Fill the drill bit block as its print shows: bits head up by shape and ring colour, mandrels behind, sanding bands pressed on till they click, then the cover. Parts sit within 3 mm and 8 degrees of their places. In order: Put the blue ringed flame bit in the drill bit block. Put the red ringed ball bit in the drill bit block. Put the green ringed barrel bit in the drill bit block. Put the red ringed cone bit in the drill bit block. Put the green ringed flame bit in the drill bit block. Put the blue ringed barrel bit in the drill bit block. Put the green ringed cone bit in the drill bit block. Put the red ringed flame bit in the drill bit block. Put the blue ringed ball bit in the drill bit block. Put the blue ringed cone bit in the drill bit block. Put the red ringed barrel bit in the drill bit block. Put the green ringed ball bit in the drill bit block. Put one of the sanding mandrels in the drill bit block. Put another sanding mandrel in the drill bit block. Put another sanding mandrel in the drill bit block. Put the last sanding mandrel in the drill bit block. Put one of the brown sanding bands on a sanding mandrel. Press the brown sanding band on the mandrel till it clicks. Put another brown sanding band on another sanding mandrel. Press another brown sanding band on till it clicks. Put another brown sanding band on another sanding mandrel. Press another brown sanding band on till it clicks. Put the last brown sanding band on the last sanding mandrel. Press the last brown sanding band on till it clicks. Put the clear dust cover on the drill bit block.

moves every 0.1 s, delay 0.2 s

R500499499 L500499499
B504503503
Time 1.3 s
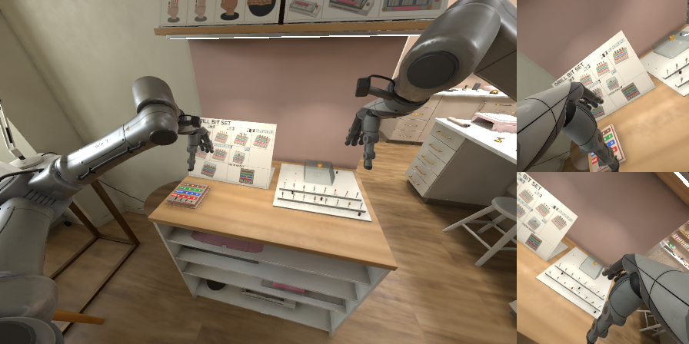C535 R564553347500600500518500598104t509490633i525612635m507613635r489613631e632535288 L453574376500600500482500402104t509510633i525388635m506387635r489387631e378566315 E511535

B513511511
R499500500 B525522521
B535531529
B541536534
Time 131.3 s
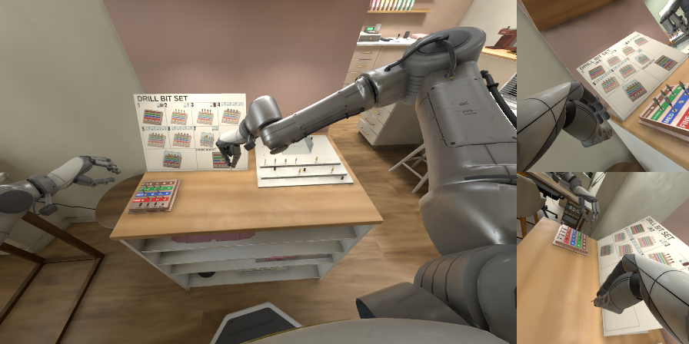C545 R471604362495600502409494541000t517540635i518555636m507547574r489544565e578528343 L372612355521582553470557424015t516465634i524434636m506434635r489433631e361605225 E486545

R446499482501510501500e445512509
R447500482501509501500e443512505
R447500483501509501500e442509501
R447499483501509501500e439506496
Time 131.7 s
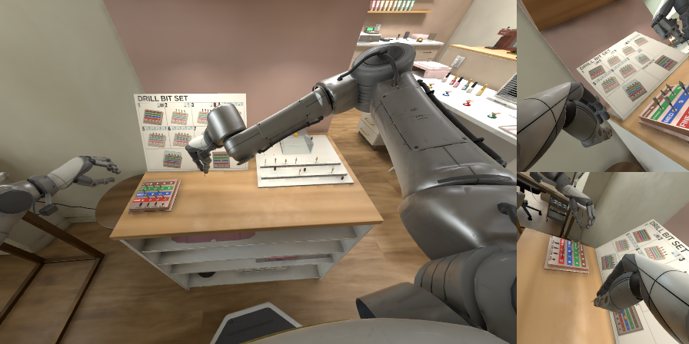C545 R448604355495600503416494554000t517540635i518555636m507547574r489544565e556532347 L372612355521582553470557424015t516465634i524434636m506434635r489433631e361605225 E486545

R449502483501508500500
R454510484500507500500
R466517488
R483520494501502501500
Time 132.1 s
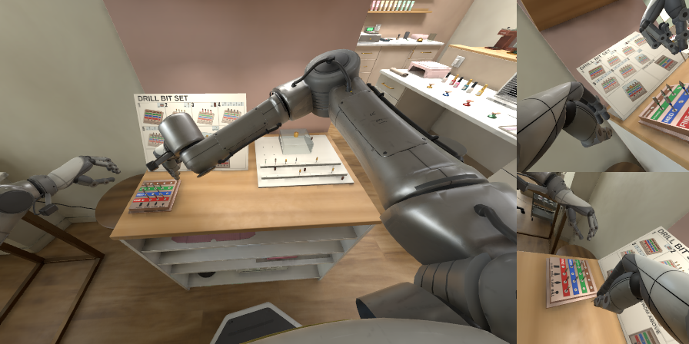C545 R426605348495600504423494563000t517540635i518555636m507547574r489544565e532535345 L372611355521582553470557424015t516465634i524434636m506434635r489433631e361604225 E486545

R496516498
R501508500
hold
hold
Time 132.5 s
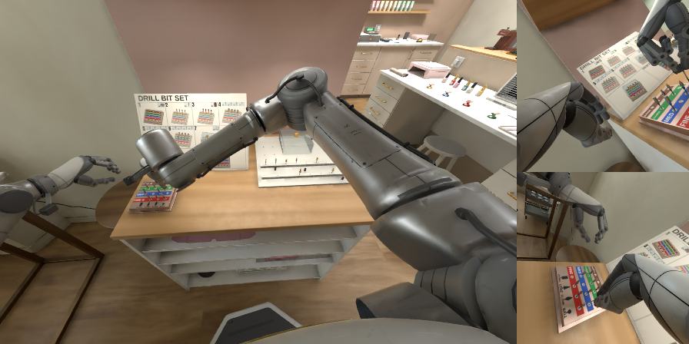C545 R419612346495600505425493566000t517540635i518555636m507547574r489544565e527541344 L372611355521582553470557424015t516465634i524434636m506434635r489433631e361604225 E486545

hold
hold
hold
R503499500
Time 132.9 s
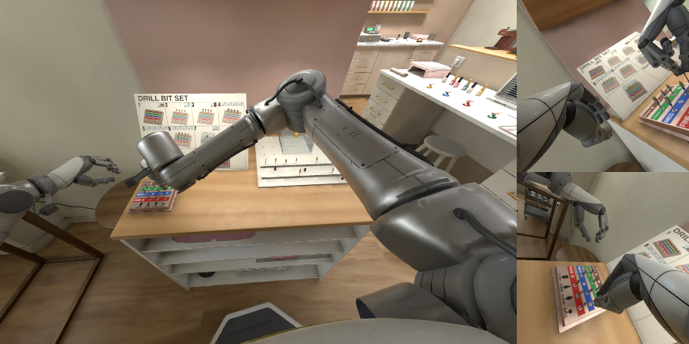C545 R419613346495600505425493565000t517540635i518555636m507547574r489544565e527541344 L372611355521582553470557424015t516465634i524434636m506434635r489433631e361604225 E486545

hold
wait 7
R501500499
R502502500
R502504500
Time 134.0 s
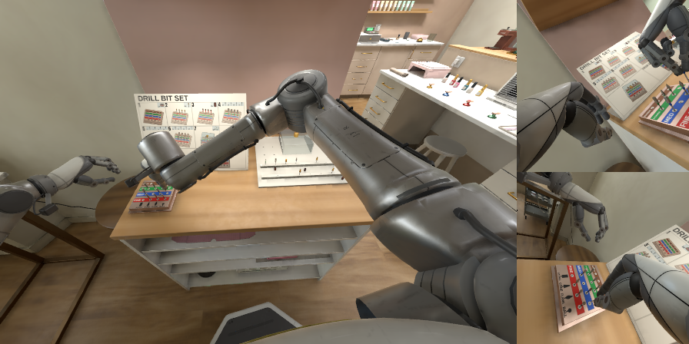C545 R420613346495600505425493565000t517540635i518555636m507547574r489544565e527541344 L372611355521582553470557424015t516465634i524434636m506434635r489433631e361604225 E486545

R501505500
R501505499
R500505499e496504499
R500506500e496503499
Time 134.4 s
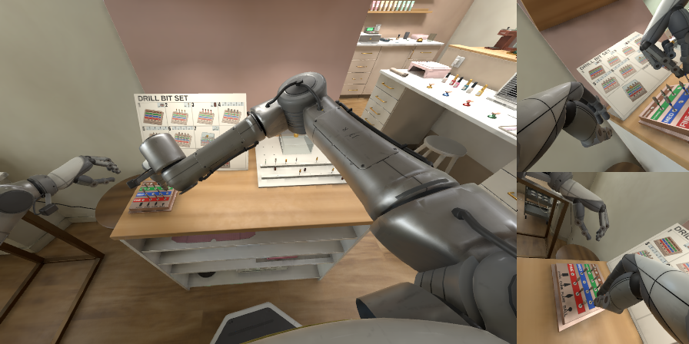C545 R420615346495600505425493565000t517540635i518555636m507547574r489544565e527543344 L372611355521582553470557424015t516465634i524434636m506434635r489433631e361604225 E486545

R500507500
hold
hold
R501499499
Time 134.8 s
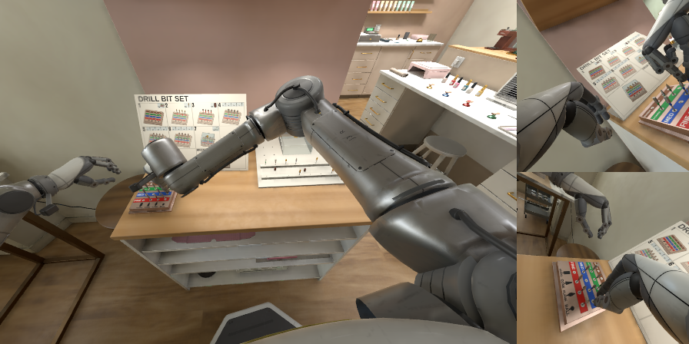C545 R419618346495600505425493565000t517540635i518555636m507547574r489544565e526545344 L372612355521582553470557424015t516465634i524434636m506434635r489433631e361605225 E486545

hold
hold
hold
Rt500504499i500499500
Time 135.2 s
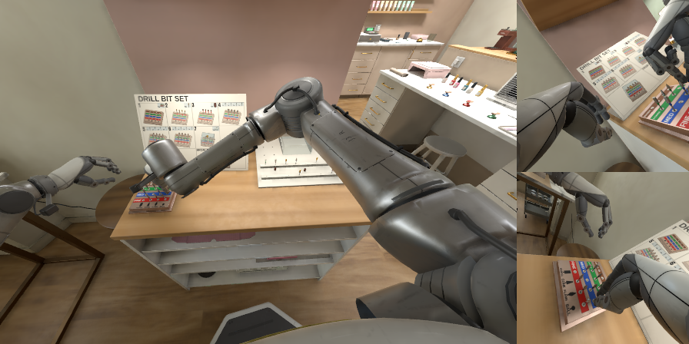C545 R419618346495600505425493565000t517540635i518555636m507547574r489544565e526545344 L372612355521582553470557424015t516465634i524434636m506434635r489433631e361605225 E486545

Rt500501500i500501500
Rt500499500
hold
Rt500498500i500501500
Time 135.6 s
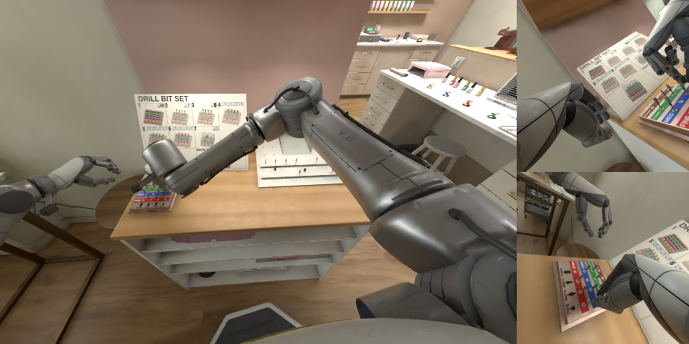C545 R419618346495600505425493565000t517539635i518557636m507547574r489544565e526545344 L372612355521582553470557424015t516465634i524434636m506434635r489433631e361605225 E486545

hold
Rt499495499i499505500
Rt499495499i499508500m500500503r500499503
Rt500497499m500500505r500499504
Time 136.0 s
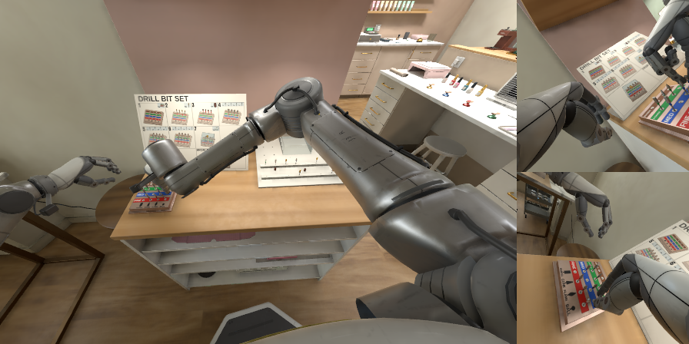C545 R419618346495600505425493565000t516537635i518558636m507547574r489544565e526545344 L372612355521582553470557424015t516465634i524434636m506434635r489433631e361605225 E486545

Rt500501500m500499504r500499504
Rm499500502r500500503
Rm499500502
Rt500501500
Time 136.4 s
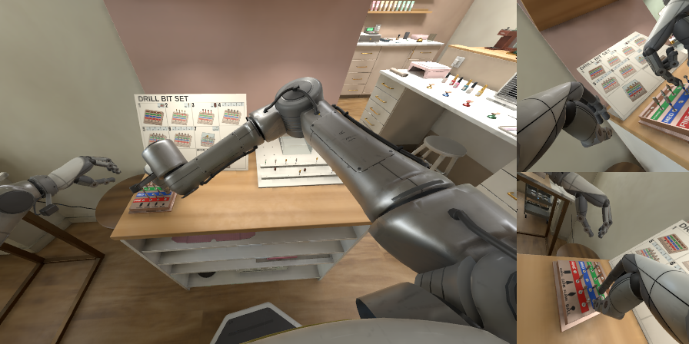C545 R419618346495600505425493565005t516535635i517565636m507547579r489543570e526545344 L372612355521582553470557424015t516465634i524434636m506434635r489433631e361605225 E486545

R501498500m500500501r500500501
R501493500
R501485499
R510479502500499500500
R525476507500496500500
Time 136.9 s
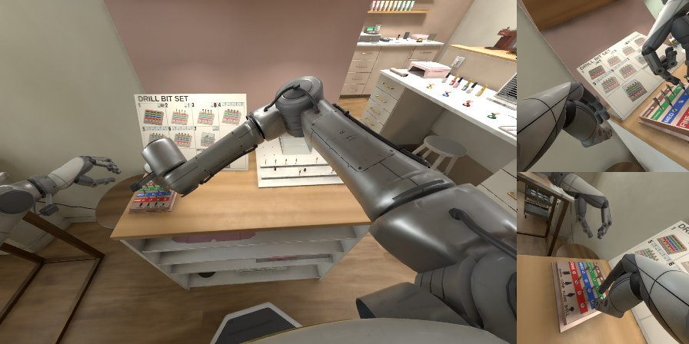C545 R419616346495600505425493565004t516536635i517565636m507547580r489543571e527543344 L372612355521582553470557424015t516465634i524434636m506434635r489433631e361605225 E486545

R540482512500494500500e541482508
R550491516500492500500
R554498517499491500500
R556499518499491500500
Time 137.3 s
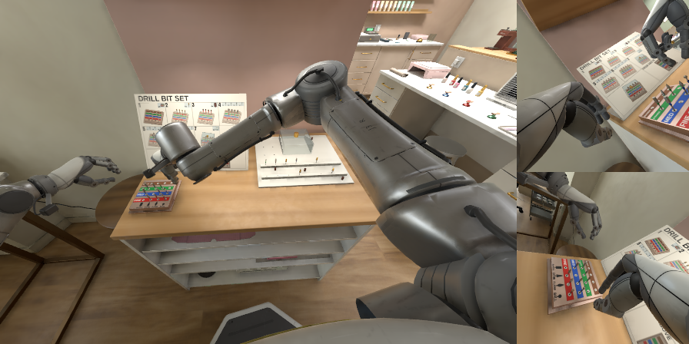C545 R433608351494600505420492560004t516536635i517565636m507547580r489543571e542536347 L372611355521582554470557424015t516465634i524434636m506434635r489433631e361604225 E486545

R556500518499490500500e556491499
R556500518500490499500e553487495
R556500517500489499500e551484491
R556500517499489500500e547483488
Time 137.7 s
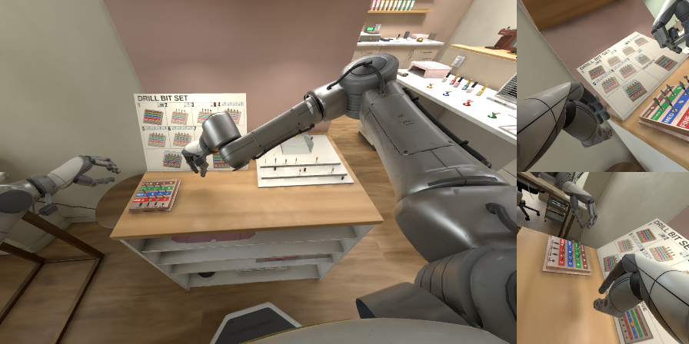C545 R455608358494600504413492548004t516536635i517565636m507547580r489543571e566534347 L372611355521582554470557424015t516465634i524434636m506434635r489433631e361605225 E486545

R555499518499489500500
R555499518500489500500
R552499517500489499500
R548500515499490499500
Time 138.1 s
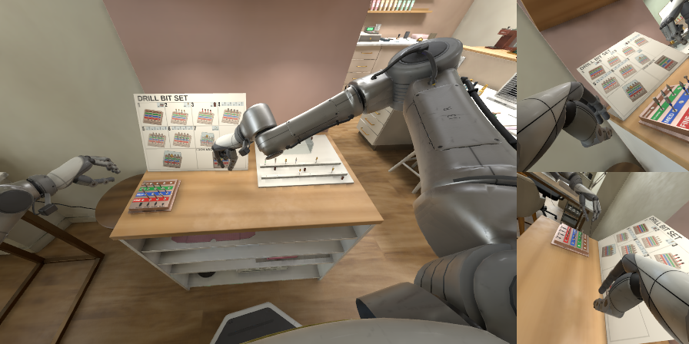C545 R477608366493600503406492533004t516536635i517565636m507547580r489543571e585526341 L372611355521582554470557424015t516465634i524434636m506434635r489433631e361604225 E486545

R544499515499491499500
R538498514500493499500e502471488
R533497512501495499500e525509493
R532501507500494499500e538533496
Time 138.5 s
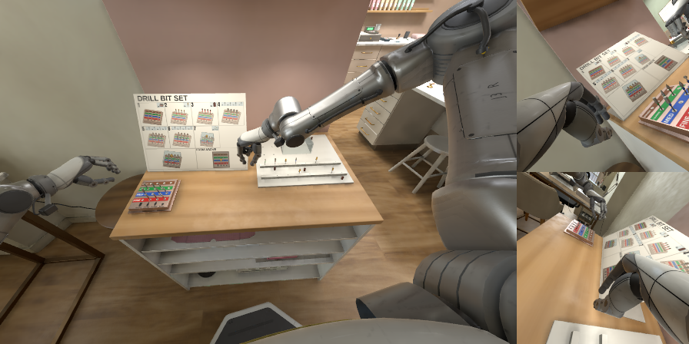C545 R495608373492600502403492521004t516536635i517565636m507547580r489543571e589510334 L372611355521582554470558424015t516465634i524434636m506434635r489433631e361604225 E486545

R537500510500493499500e536533494
R545499513500491499500e535532491
R551499515500490500500e533530489
R554499517500490500500e528527489
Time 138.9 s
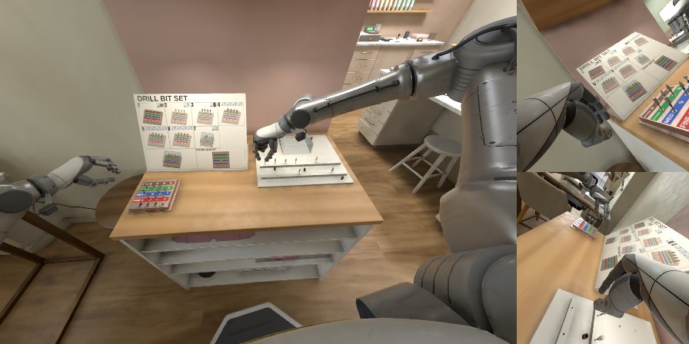C545 R510608377493600501401493512004t516536635i517565636m507547580r489543571e605523331 L371611355521582553470557424015t516465634i524434636m506434635r489433631e360604225 E486545

R554500518499491500500e520520491
R552501517499491499500
R544502515500493499500
R532505510500495499500
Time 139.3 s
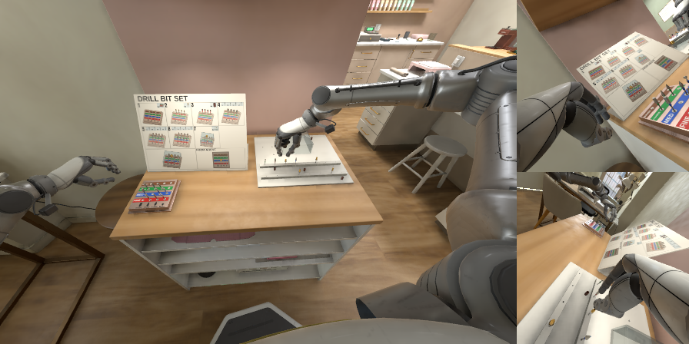C545 R532609384492600500400492498004t516536635i517565636m507547580r489543571e615531326 L371611355521582553470557424015t516465634i524434636m506434635r489433631e360605225 E486545

R519506506500497499500
hold
hold
hold
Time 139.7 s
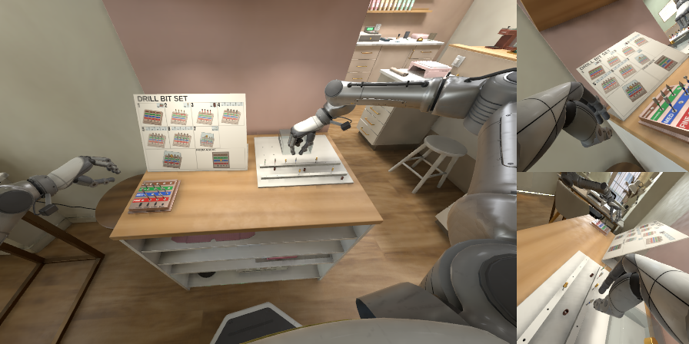C545 R541611387493600499401493493004t516536635i517565636m507547580r489543571e617534325 L371611355521582553470557424015t516465634i524434636m506434635r489433631e360605225 E486545

hold
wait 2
R499500499
hold
hold
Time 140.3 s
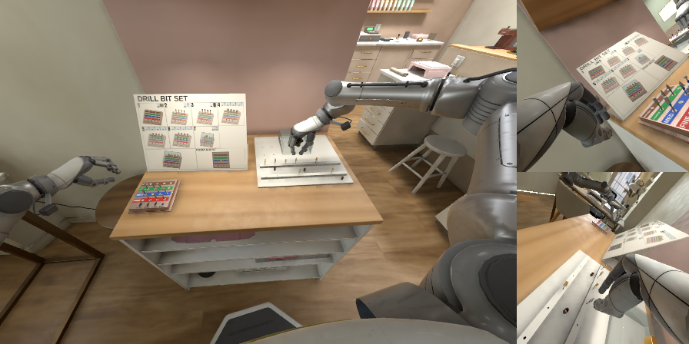C545 R541611387493600500400493493004t516536635i517565636m507547580r489543571e617534325 L371611355521582553470557424015t516465634i524434636m506434635r489433631e360605225 E486545

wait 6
R500506497t500499500i500501500
R500512496
R500516496e497507504
R500514498e496505504
